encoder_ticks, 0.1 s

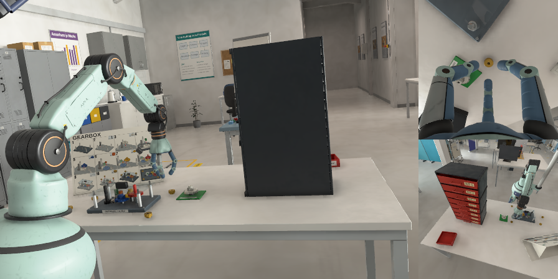R joints -16 41 77 -4 51 -16, 550 168 96, 1 0 -100, 82 57 0, 39, tips 0 -28 146, 24 14 147, -24 14 146. Torso joints 205. Base. Camera -524 -1008 472, 75 64 -16, 63 -77 -12
1862,2519,2929,2002,2629,1864,39,0,-28,146,24,14,147,-24,14,146,205,0,0,2048

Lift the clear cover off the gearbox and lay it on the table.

1830,2453,3012,1996,2620,1935,39,0,-28,146,24,14,147,-24,14,146,205,0,0,2048
